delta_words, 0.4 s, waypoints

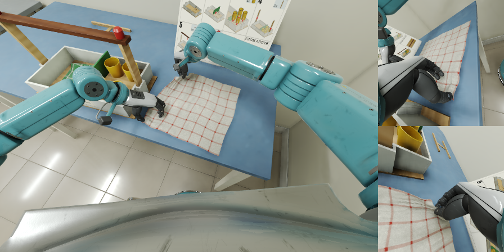R -26 451 486, 1 100 -1, -48 1 88, 0, tips 15 42 123, 21 54 125, 4 53 125. L -140 469 292, 0 100 0, -93 0 -38, 50, tips 15 -14 124, 21 -79 125, 4 -79 125. Base. Camera 494, 0 88 47, 100 0 0

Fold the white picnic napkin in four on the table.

R right 0 open 1t502513495i500490496m499498499 L down 11t500500500i500500500m500500500
